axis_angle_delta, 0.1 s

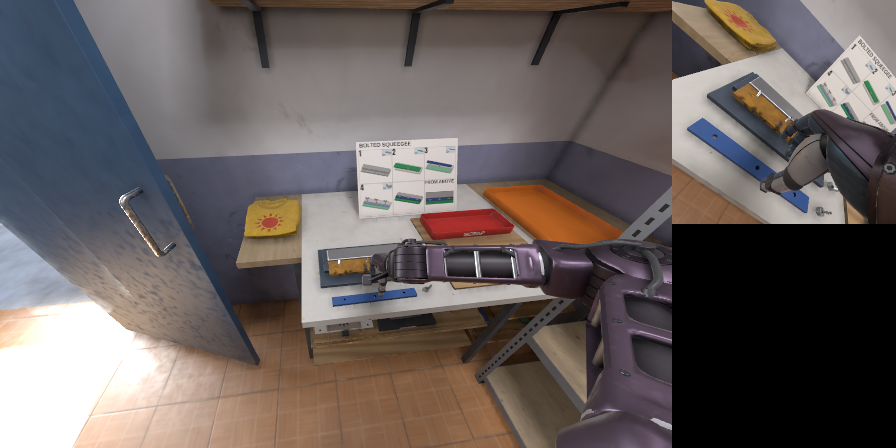R 483 -170 78, 1 3 -100, 100 -1 1, 44, tips 13 5 106, 18 76 107, 4 49 94, -8 34 55, -18 33 50. Base. Camera 136 -14 556, 78 -11 -62, -14 -99 0

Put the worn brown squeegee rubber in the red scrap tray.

gripper: 6.0; thumb: 0.0 -1.6 -0.2; index: -0.5 1.3 -0.3; middle: 0.1 -1.2 -3.0; little: 0.0 0.0 0.0
base: 0.0 0.0 0.0
